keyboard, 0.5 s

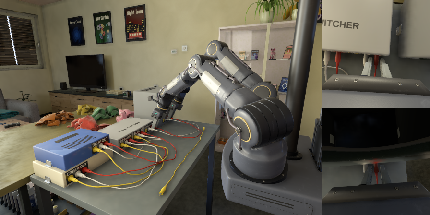R 55 376 1252, -36 91 20, 48 0 88, 21. L -46 375 1065, -36 91 19, 47 0 88, 21. Base. Camera 1180, 0 24 97, 100 2 0

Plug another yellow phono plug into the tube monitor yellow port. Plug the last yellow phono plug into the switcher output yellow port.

R> d53 r26 s43 e11 L> d18 r25 s64 q12
